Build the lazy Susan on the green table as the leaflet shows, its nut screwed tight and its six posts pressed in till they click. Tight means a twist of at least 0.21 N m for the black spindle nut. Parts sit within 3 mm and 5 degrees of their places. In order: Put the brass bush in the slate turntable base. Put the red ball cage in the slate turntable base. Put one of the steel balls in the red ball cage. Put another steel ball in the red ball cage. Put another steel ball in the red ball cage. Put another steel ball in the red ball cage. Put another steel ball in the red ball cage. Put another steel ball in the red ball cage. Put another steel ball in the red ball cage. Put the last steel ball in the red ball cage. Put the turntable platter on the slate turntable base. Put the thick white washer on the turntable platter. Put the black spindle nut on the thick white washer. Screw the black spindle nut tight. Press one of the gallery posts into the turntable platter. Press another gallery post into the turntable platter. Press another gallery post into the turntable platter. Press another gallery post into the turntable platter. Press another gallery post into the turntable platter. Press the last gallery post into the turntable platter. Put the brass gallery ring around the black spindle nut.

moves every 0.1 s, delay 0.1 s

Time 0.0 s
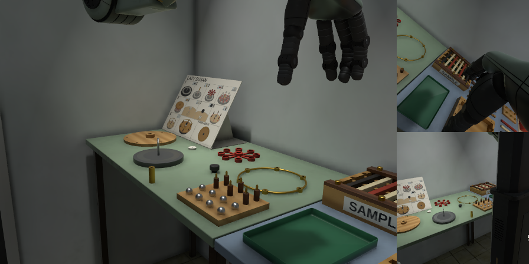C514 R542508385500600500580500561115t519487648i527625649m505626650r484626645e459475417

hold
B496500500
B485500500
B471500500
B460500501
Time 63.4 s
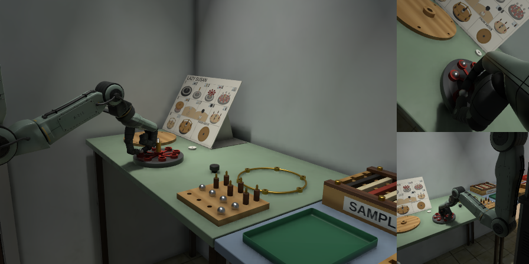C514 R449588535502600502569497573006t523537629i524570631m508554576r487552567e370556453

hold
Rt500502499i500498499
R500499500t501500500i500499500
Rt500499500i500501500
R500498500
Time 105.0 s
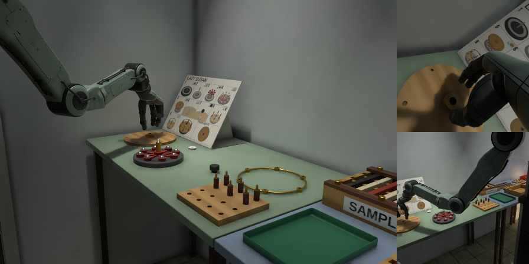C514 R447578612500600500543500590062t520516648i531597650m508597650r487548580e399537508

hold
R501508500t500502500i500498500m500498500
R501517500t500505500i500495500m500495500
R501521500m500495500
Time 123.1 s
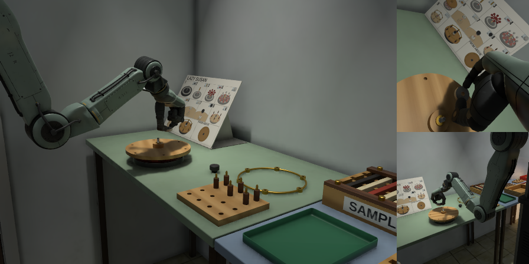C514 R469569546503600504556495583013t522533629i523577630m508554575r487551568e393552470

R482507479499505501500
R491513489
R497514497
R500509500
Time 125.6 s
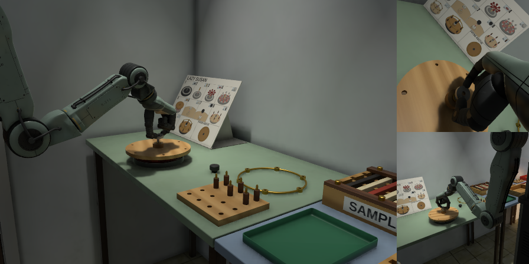C514 R465575540502600503560496580012t522534629i523577630m508554575r487551568e386554465

R499502500
R499501499
R500501499
R501501499
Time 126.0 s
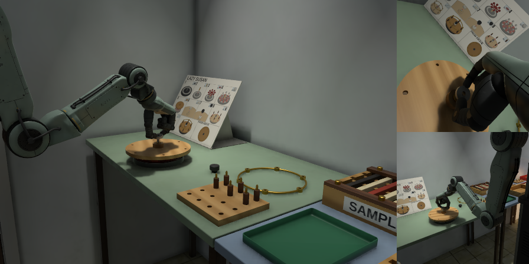C514 R464575540502600503560496580012t522534628i523577630m508554575r487551568e386554465

R501501499
R502501499
R502501500
R501501501
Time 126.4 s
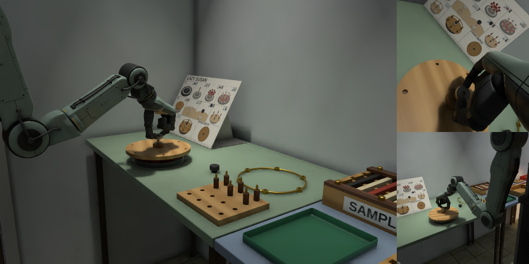C514 R465575540502600503560496580012t522534629i523577630m508554575r487551568e386554465

R501501502
hold
R500502502
R499502501
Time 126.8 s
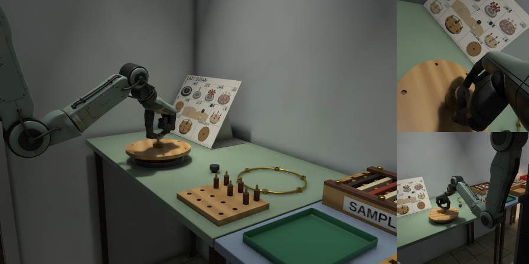C514 R465575540502600503560496580012t522534629i523577630m508554575r487551568e386554465

R499501500
hold
hold
hold
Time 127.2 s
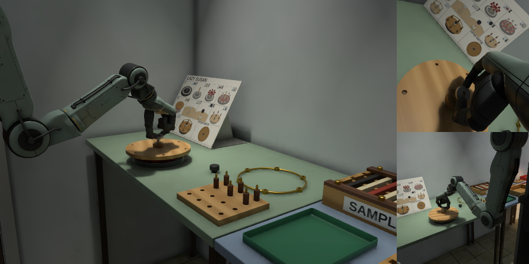C514 R465575540502600503560496580012t522534629i523577630m508554575r487551568e386554465

R498501501500501500500
R497501500
R499502499
R501501499
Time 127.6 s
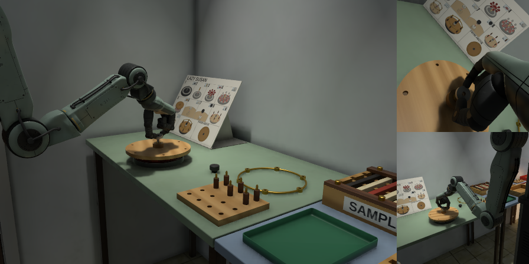C514 R464575540502600503560496580012t522534628i523577630m508554575r487551568e386554465

R502501499
R503501499
R503500500
R502500502
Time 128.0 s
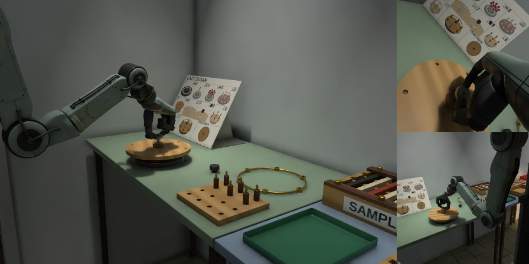C514 R465575540502600503560496580012t522534629i523577630m508554575r487551568e386554465

R501500503
R500501503
R499501502t501504498i500496500r500501500
R499501502
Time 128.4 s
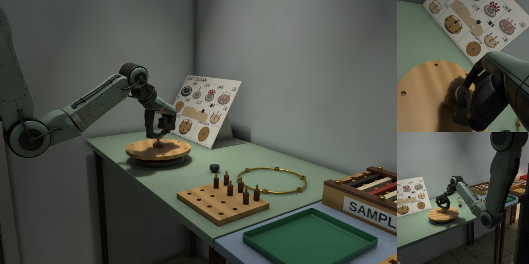C514 R465575540502600503560496580012t522534629i524576630m508554575r487551568e386554466

R498501501
R498501500
R499501499
R501501499
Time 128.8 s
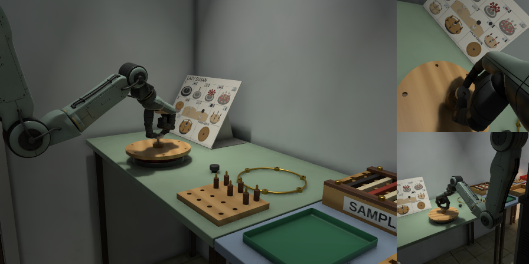C514 R464575541502600503560496580012t522534629i523577631m508554575r487552568e386554465

R501501499
hold
hold
R500501499
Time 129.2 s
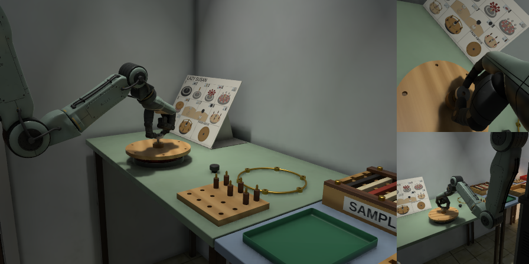C514 R465575540502600503560496580012t523534629i523577631m508554575r487552568e386554465

R500500497
R501500496
R502500498
R503500501
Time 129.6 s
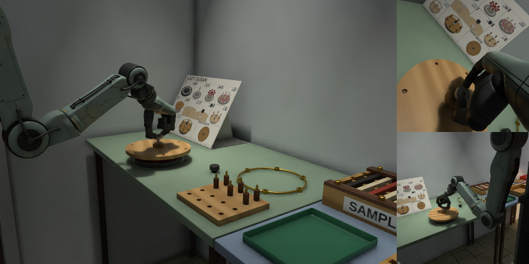C514 R465575539502600503560497580012t523534629i523577631m508554575r487552568e386554465

R502500503
R501501503
R500501503
R499501503
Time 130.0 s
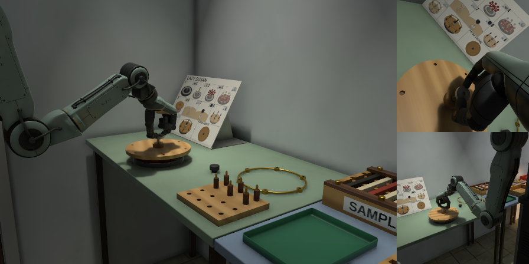C514 R466575540502600503560496580012t523534629i523577631m508554575r487552568e387554465

R497501503
R497501501
R497501499
R497501498
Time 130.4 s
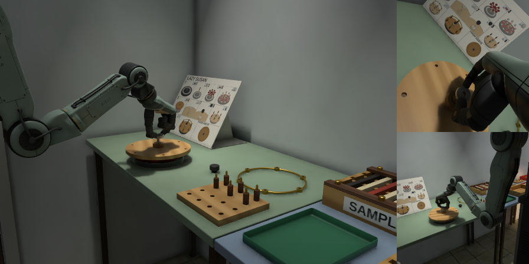C514 R465574541502600503560496580012t522535629i523577631m508554575r487552568e386554466

R498500497
R500500497
R502500499
R503500501
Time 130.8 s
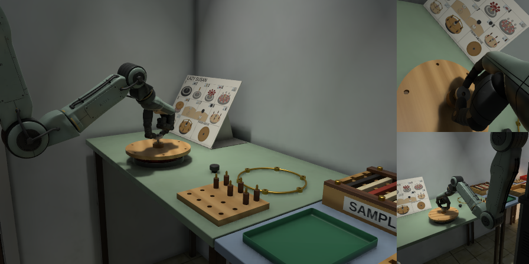C514 R464575540502600503560496580012t523534629i523577631m508554575r487552568e385555465

hold
R501500501
hold
hold
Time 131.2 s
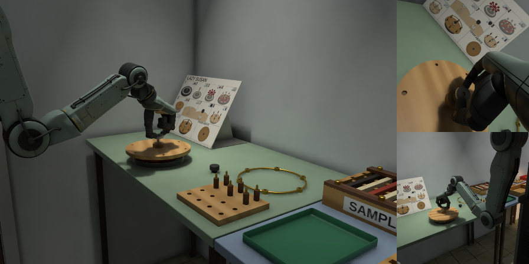C514 R465574540502600503560496580012t523534629i523577631m508554575r487552568e386554465

R500499500499499502500
R500497500497499503500
R500498501494500505500
R499499502491500507500
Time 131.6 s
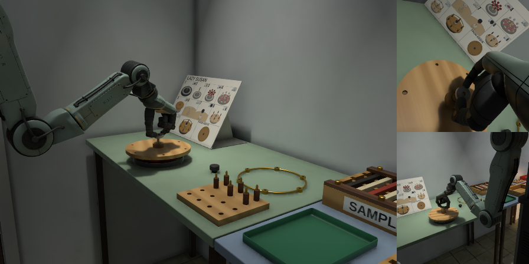C514 R464574540499600499560501580012t523534629i523577631m508554575r487552568e388554466

R500499501490500508500
R499500501491500507500
R499500501494500504500
hold
